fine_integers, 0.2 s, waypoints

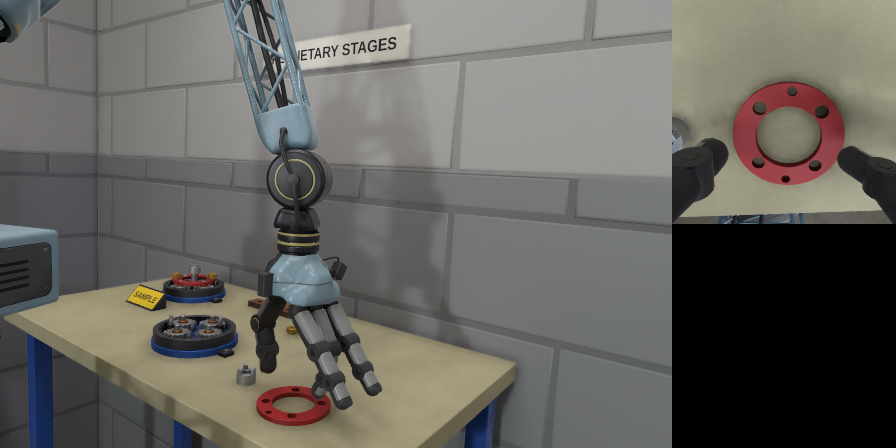R 402 -305 53, 0 0 -100, -42 -91 0, 86, tips 0 -56 176, 30 123 159, 0 53 178, -30 125 157. Base. Camera -239 -569 348, 94 31 -11, 32 -95 5
40186,-30500,5325,-30665,6809,22,8588,0,-5616,17587,3034,12292,15865,0,5302,17783,-3034,12490,15661,0,0,0

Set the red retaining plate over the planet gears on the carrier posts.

39881,-30951,4817,-30664,6843,13,8651,0,-5567,17587,3034,12468,15772,0,5343,17784,-3034,12550,15639,-33,-1,0
